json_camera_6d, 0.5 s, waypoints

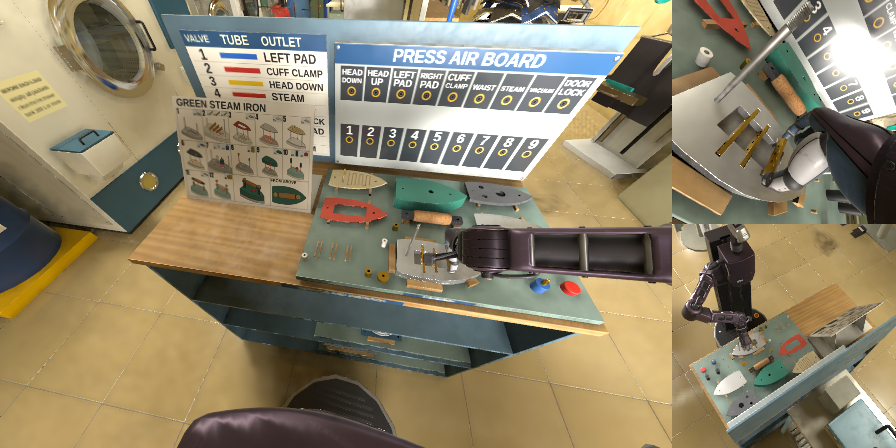R 270 79 531, 21 66 72, 18 -75 63, 34, tips 13 7 104, 13 71 105, 5 38 53, -9 35 47, -18 35 43. Base. Head 14 50. Camera 516, 0 -65 -76
{"arm": {"position": [0.270, 0.079, 0.531], "rotation": [-0.962, -0.002, 0.275, 0.182, -0.753, 0.633], "gripper": 0.034, "thumb": [0.013, 0.007, 0.104], "index": [0.013, 0.071, 0.105], "middle": [0.005, 0.038, 0.053], "ring": [-0.009, 0.035, 0.047], "little": [-0.018, 0.035, 0.043]}, "base": [0.000, 0.000, 0.000], "head": [0.250, 0.868]}

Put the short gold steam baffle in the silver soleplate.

{"arm": {"position": [0.270, 0.086, 0.537], "rotation": [-0.962, -0.001, 0.275, 0.182, -0.753, 0.632], "gripper": 0.020, "thumb": [0.014, 0.023, 0.103], "index": [0.014, 0.055, 0.104], "middle": [0.005, 0.038, 0.053], "ring": [-0.008, 0.035, 0.048], "little": [-0.018, 0.035, 0.042]}, "base": [0.000, 0.000, 0.000], "head": [0.254, 0.868]}
